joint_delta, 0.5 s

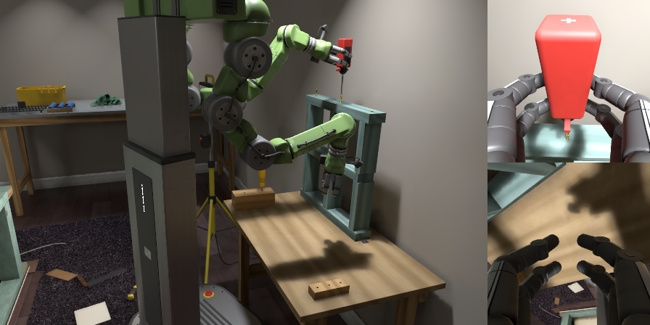R joints 20 -27 55 80 141 136 -109, 417 -267 227, 8 19 -98, -75 -64 -19, 20, tips 19 -19 147, 18 18 147, -18 18 146, -18 -18 146. L joints -33 10 66 68 142 89 -109, 644 -114 668, 88 -34 -33, -36 -93 0, 35, tips 18 24 146, 18 -27 146, -18 -26 146, -18 25 146. Torso joints 688. Base. Camera -623 -1039 743, 60 73 -31, 77 -64 1

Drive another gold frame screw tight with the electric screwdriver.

R499505499495500500501500t500500500i500501500m500500500r500500500 L501484486510510479514485t500471486i500540481m500540481r500460480 B500500500
